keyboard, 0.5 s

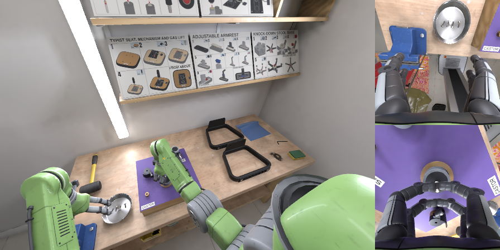R -139 730 419, -6 100 -1, -34 -3 -94, 2, tips 19 -9 130, 18 8 131, -18 4 129, -18 -6 129. L -396 624 193, 0 100 0, 92 0 40, 126, tips 18 74 147, 18 -74 147, -18 -74 147, -18 74 147. Base. Camera 851, 0 63 78, 100 0 0

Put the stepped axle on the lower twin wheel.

R> z16 thumb 0 -9 0 index 0 12 -1 middle 0 14 1 ring 0 -11 1
